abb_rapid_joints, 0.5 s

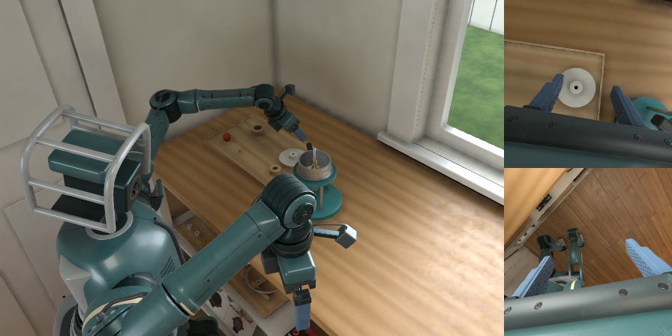R joints -6 141 33 82 -38 111 -159, 353 -327 391, 0 0 -100, 0 -100 0, 110. L joints 118 65 -114 85 80 -68 -138, 576 474 132, 49 19 -85, 37 -93 0, 72. Torso joints 256. Base. Camera 231 -828 1079, 11 77 -63, 98 -20 -7
T_ROB_R: MoveAbsJ [-5.8,141.4,32.8,82.1,-37.9,110.9,-159.0], vmax, fine, tool0;
T_ROB_R: g_MoveTo 110.0;
T_ROB_L: MoveAbsJ [117.5,65.4,-113.7,84.6,80.4,-68.2,-137.6], vmax, fine, tool0;
T_ROB_L: g_MoveTo 72.2;
Set_torso [256.5];
Set_base [0.0,0.0,0.0];

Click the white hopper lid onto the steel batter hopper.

T_ROB_R: MoveAbsJ [-5.8,141.6,32.9,81.8,-37.9,111.1,-159.1], vmax, fine, tool0;
T_ROB_L: MoveAbsJ [113.8,66.8,-117.9,84.7,77.3,-61.2,-134.6], vmax, fine, tool0;
Set_torso [255.2];
